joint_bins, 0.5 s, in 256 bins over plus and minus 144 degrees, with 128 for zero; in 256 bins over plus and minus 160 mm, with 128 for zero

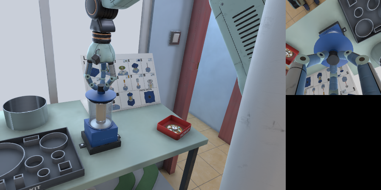R joints -20 24 88 -2 63 -13, 499 175 243, 0 0 -100, 84 55 0, 23, tips 0 -20 146, 16 10 146, -17 10 146. Torso joints 309. Camera -107 358 503, 79 -46 -41, -46 -88 10

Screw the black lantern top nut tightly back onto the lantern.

128 128 128 128 128 142 13 128 134 124 121 124 122 134 123 122 128
